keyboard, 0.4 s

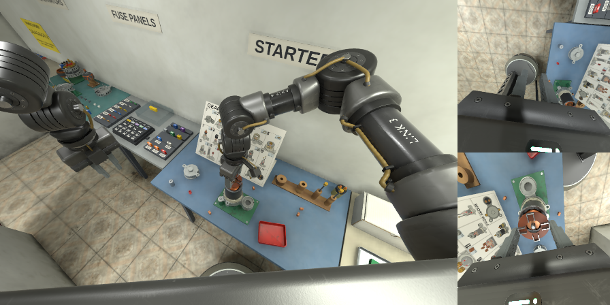R 19 558 327, 0 100 0, -51 0 -86, 61. L -342 421 274, 0 100 0, 65 0 76, 26. Base. Camera 777, 0 78 63, 100 0 0

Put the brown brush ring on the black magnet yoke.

R> f4 x4
